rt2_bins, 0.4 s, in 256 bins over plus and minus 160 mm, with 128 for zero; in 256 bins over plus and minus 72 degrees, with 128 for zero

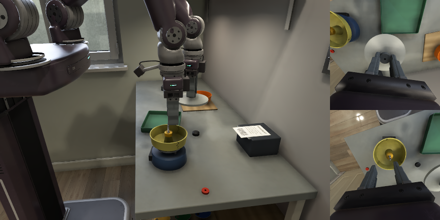R 424 -171 168, 0 -1 -100, 5 100 -1, 48. L 516 8 174, 0 0 -100, 40 92 0, 30. Base. Camera 363 -721 437, 7 91 -41, 100 -8 -2

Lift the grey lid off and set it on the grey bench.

0 121 141 128 128 128 122 125 163 183 87 128 128 128 255 128 128 128
